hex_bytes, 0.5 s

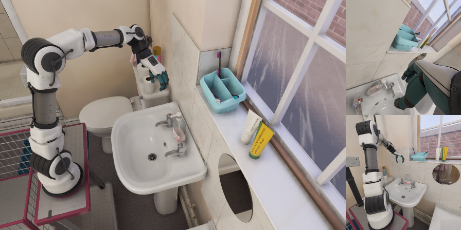R -56 688 871, 1 100 -2, 78 -2 -62, 55, tips 15 12 125, 21 82 125, 4 82 125, -12 83 122. Camera 1858, 1 72 70, 100 -1 0

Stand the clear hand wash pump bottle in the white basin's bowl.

9B3B55C4A7EA7EFADC6C0800800800800800800800800800800800800
